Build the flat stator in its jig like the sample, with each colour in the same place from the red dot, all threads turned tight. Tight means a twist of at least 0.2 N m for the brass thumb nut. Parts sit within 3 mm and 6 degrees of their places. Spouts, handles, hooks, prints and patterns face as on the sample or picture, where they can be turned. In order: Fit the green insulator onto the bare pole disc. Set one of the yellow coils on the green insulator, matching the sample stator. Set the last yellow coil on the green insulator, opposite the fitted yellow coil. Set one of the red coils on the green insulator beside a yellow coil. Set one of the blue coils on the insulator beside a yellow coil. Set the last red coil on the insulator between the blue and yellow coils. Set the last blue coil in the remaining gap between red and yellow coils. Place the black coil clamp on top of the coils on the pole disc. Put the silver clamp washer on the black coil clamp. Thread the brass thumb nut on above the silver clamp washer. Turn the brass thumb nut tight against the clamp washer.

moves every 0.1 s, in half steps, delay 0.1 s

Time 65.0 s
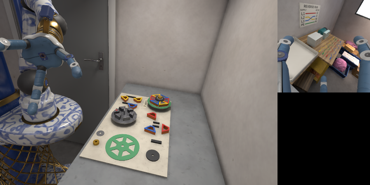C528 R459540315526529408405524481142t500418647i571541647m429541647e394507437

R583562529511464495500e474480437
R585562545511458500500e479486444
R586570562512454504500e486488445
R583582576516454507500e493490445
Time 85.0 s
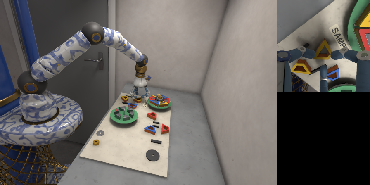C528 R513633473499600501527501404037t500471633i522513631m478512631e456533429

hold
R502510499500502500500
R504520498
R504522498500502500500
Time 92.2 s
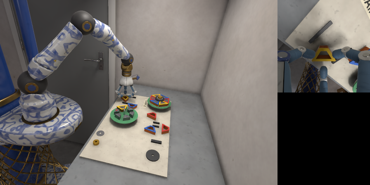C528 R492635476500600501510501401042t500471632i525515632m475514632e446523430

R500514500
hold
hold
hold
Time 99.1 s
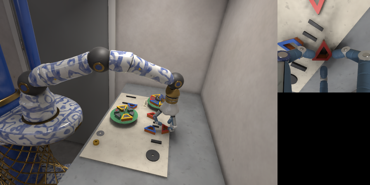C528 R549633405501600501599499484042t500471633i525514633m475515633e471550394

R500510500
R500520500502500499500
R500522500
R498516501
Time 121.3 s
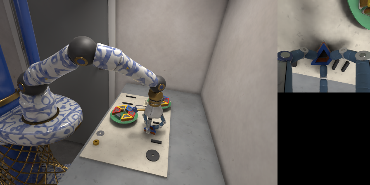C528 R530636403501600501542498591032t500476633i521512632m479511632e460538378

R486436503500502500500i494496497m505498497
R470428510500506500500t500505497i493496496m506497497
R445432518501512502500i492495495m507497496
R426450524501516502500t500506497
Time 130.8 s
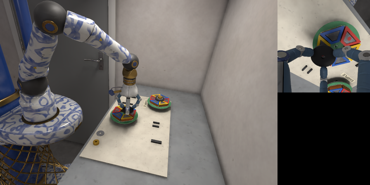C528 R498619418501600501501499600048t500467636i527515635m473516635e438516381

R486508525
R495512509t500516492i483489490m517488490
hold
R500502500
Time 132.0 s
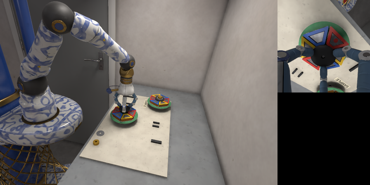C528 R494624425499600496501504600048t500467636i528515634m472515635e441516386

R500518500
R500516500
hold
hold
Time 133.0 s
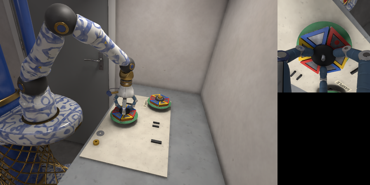C528 R494626425500600496501504600049t500466637i528515635m472515635e442518386

R500468500t500496504i504503505m496503505
R500476500
Rt500497502i502502502m498503502
R500500500t500499500i501501501m499502501
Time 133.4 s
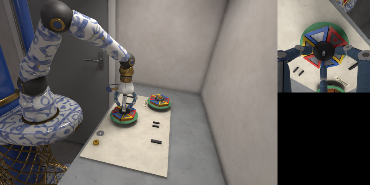C528 R494621425500600496501504600059t500462641i533518640m468518640e440516387

Rt500500499i501501500m499501500
R500498500t500502498i498499497m501499497
R496488495t500505494i496498494m503498494
R490480487500496500500t500504494i496498494m504498494
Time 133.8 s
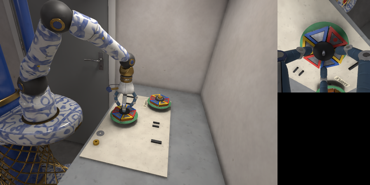C528 R494621425499600496501504600058t500463640i532518639m468518639e439516387

R470486465503488501500i497498495m504498495
R452500442503482501500t500501498i496498497m504498497
R440504427504478500500t500501499e434476471
R437506424504476500500t500502498e429478473
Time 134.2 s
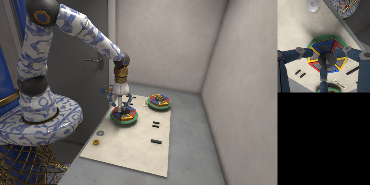C528 R487619416500600497491503600048t500467634i527515633m473516633e431511384

R435508421503476501500t500503499e428480482
R437514424503476501500t500500501i498499499m502499499e434484486
R444534432503480501500t500502500i494497497m506496497e460494477
R456554445503484501500t500499500i499500500m501499500
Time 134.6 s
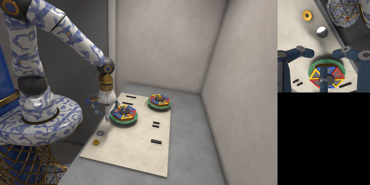C528 R473622399501600500473500596044t500468634i525514632m475515632e416507380

R473558466501490502500t500503498i497498499m503498499
R488552486500496500500t500501499i503502501m497502501
R494536496i503501501
R497520499
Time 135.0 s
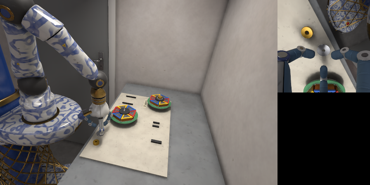C528 R468634393501600501467499594040t500470632i523514632m476514632e418510373

R500508500m499501501
hold
R500500500
hold
R500502500
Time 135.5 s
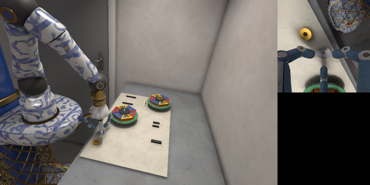C528 R468636393501600501467499595043t500470632i525514632m474515633e420511372

R500508500
R500516500
R500522500498498501500
R500524500
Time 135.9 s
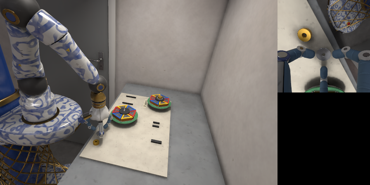C528 R468639393501600500467500594043t500470632i525514632m474515633e423512372

R500520500500500500500
R500514500
hold
hold
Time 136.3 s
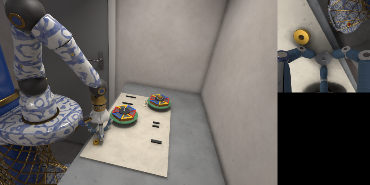C528 R468642393501600501467500594043t500470632i526514632m475515632e425514371

Rt500504501i498499501m502499501
Rt500509501i493497501m507496501
Rt500513500i490495500m510494500
Rt500511500i489494500m510494500
Rt500497500i495497500m501499500
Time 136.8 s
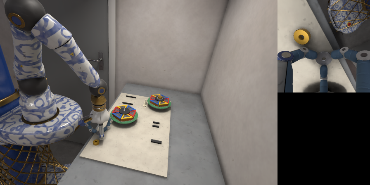C528 R468642393501600501467500594032t500477633i521512633m479513633e425513371

Rt500500497i495497496m505496496
hold
R502500499m505498497
R502490499i496499498
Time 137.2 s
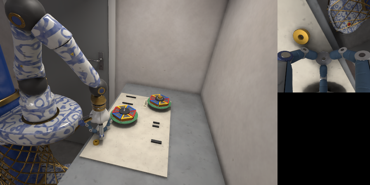C528 R468642393500600501467500594032t500476632i521511632m479512632e425514371

R502474499t500502499i496498498
R501458502t500503499i496497498m505498498
R509436511t500504498i495496497
R518422523m506497497
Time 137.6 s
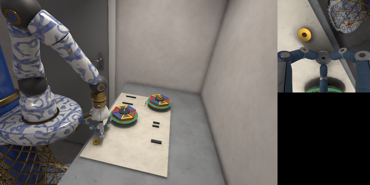C528 R469637393501600500467500594031t500476632i520512632m480511632e421511373

R534426540500498500500t500505497i494495496m507496496
R549440558502496499500i493495496
R562464572503494501500t500506497i493494496m508495496
R567484579501494502500t500507497i492494495m509495495
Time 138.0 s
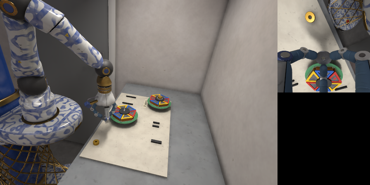C528 R477620404501600500465500594031t500476632i520511632m480511632e419508378

R567496581500494500500t500507496
R562502578t500508496i491493494m510494494
R550506564502496499500
R538510545t500509495i490492493m512493493
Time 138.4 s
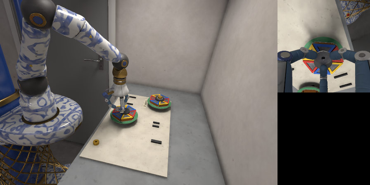C528 R490620420500600501462499592031t500476632i520511632m480511632e436515381

R520514522i489491492m512493492
R506514509t500510494i488491492m513492492
R500508500
Rt500511494i487490491m514492491
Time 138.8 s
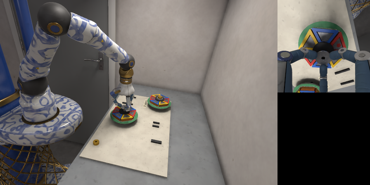C528 R494622425500600501461499592031t500476632i520511632m480511632e440517381

Rt500512493i487490490m515491490
Ri486489489m515491489
R500500500499500498500
R498502501498500496500t500514492i485488488m517490488
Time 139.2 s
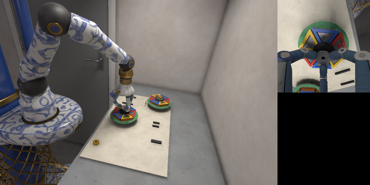C528 R494623425500600501461499592031t500476632i520511632m480511632e440517381

R498506501498500494500
R498508501t500515491i484487487m518489487
R500508500
R500510500t500516490i483487486m519489486
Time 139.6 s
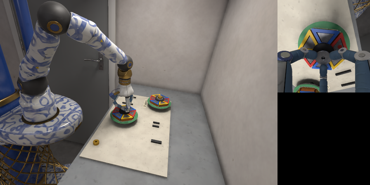C528 R494624425503600500461501592031t500476633i520511632m480511632e439517383

R500512500
R500512500
R500510500
hold
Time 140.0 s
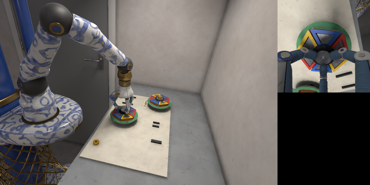C528 R494626425503600500461501592031t500476633i520511632m480511632e441518383

hold
hold
R500502500t500508496i491492494m510494494
Rt500501500i499500500m501500500
Rt500499500i501500500m499500500
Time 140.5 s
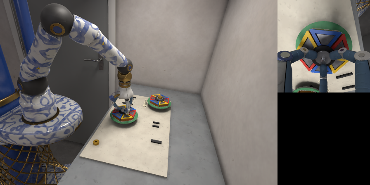C528 R494627425503600500461501592031t500476633i520511632m480511632e441518383

R499498498t500498500i502501500m498501500
R497484497t500497500i503501500m497502500
R494468491500498500500t500497500i504502500m496503500
R479470465500496500500i503502500e461482479
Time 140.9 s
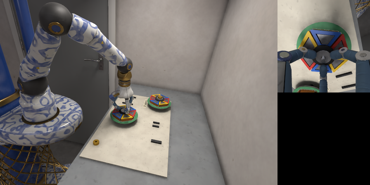C528 R494624424503600500460501592036t500473633i522512632m477512632e439516382

R465480434501492502500
R453490416501490502500
R449496411501490502500
R448498409501490502500
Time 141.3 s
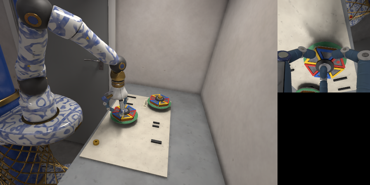C528 R486621410503600501455501589040t500472633i524514632m475514632e429512377

R447500407499490503500
R447500407499490503500
R449504411499490503500e439498473
R453522416499490503500e460508465
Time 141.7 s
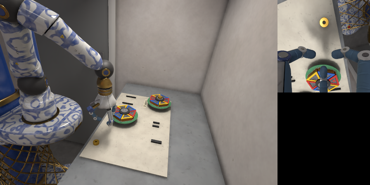C528 R473622388502600501447501585040t500472633i524514632m475514632e410509371

R460544428501492502500e483514464
R473554455501496502500e509516468
R486552477498498501500e524518475
R495540493e526514485
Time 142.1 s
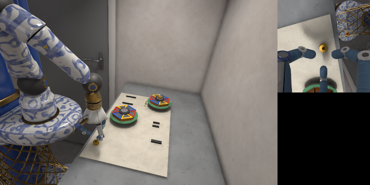C528 R467631377501600502444499583040t500472633i524514632m475514632e409511365

R500524500e519508494
R500510500e509504501
hold
hold
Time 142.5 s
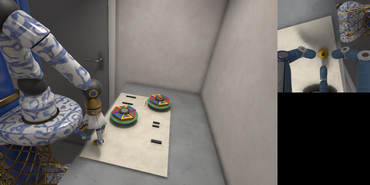C528 R467635377501600501444500583040t500472633i524514632m475514632e413514363

hold
R502506499
R503514501
R501520502
R500520500
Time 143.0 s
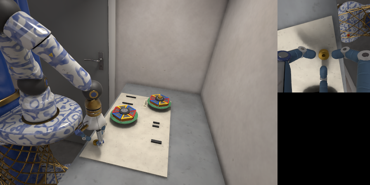C528 R467637377501600501444500583040t500472633i524514632m475514632e415515362

R500516500
R500512500
hold
hold
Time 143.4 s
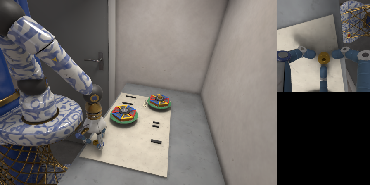C528 R467641377501600501444500583040t500472633i524514632m475514632e417516361

hold
Rt500507500i495498500m505498500
Rt500513500i491495500m510495500
Rt500513499i490494500m510494500
Rt500509500i490494500m510494500
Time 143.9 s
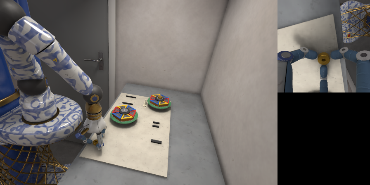C528 R467641377501600501444500583026t500481633i519511632m481511633e417516361

Rt500498498i497498497m502499497
Rt500504494i490494491m510494491
Rt500510490i483490484m517490484
Rt500508494i487493490m513493491
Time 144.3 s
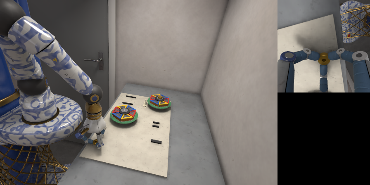C528 R467641377501600501444500583021t500481632i516509632m484509632e417516361

R500492500t500507496i489494493m511494493
R500478500
R502454506500494500500
R507432512500486500500i489494492
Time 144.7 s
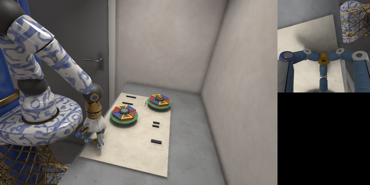C528 R467638377501600500444500583021t500482631i516508631m484509631e413514363

R518424527501470502500t500508495i488494491m512494492
R529430549501450502500t500509494i486493489m514493490
R537448565500432500500t500511493i484492488m516492488
R543470573502422499500i483491487m517491488
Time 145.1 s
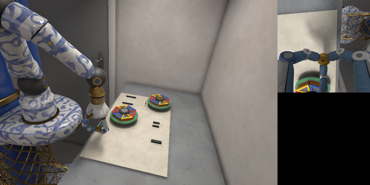C528 R472623385501600500423501563021t500482631i516508631m484509631e410511366

R546486576503418501500
R547496578502418499500
R545500579502420499500
R544500577500420500500
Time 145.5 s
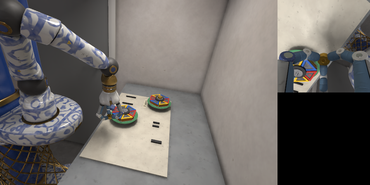C528 R480620399500600501401500515020t500482631i516508631m484509631e420517362

R544502577500420500500
R542502578502420499500
R539502568502428499500
R531504554501442497500
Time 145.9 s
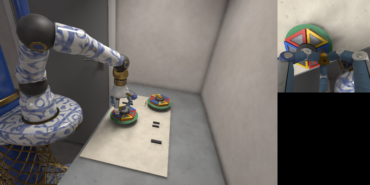C528 R489620416500600501410500456020t500482631i516508631m484509631e438526362

R520508537501462497500
R509512516502484499500
R503510501t500509494i485492489m514491489
Rt500506496i489494492m511494492
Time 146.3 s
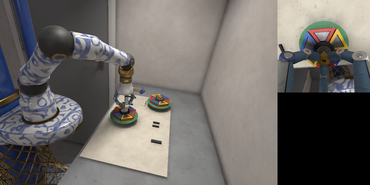C528 R494622425500600501427501431020t500482631i516508631m484509631e447531364

R498500501
hold
Rt500507496
R500502500499500498500
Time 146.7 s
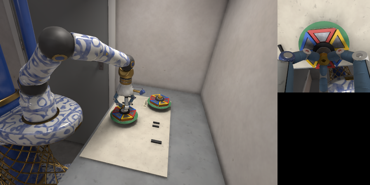C528 R494622425500600502427501432021t500482631i516508631m484508631e447532364

R500504500497500497500
R500506500
R500508500
R500510500
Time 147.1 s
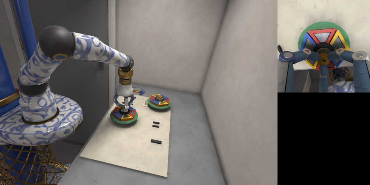C528 R494623425501600500427501432021t500482631i516508631m484508631e447531365

R500510500
R500506500500512500500
R500502500503534501500
R500502500503560501500m510493493
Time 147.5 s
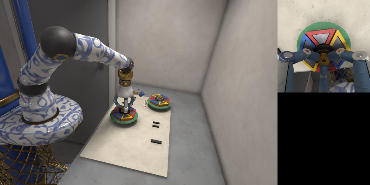C528 R494625425501600500423501437021t500482631i517508631m484509631e448532365

R500502500500586500500t500508495i486493490m512492491e491476521
R500502500500602500500t500510495i485492489m514491490
R500500500500606500500t500511493i483491487m516490488
R500500500500606500500
